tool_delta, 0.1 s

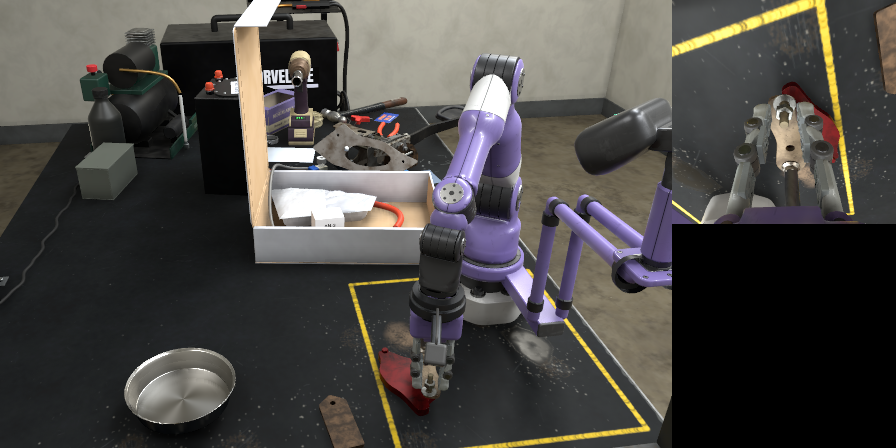R 125 589 654, 0 100 0, -100 0 10, 21. Camera 658, 0 48 88, 100 0 0

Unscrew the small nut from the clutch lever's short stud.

R500500500500500502489
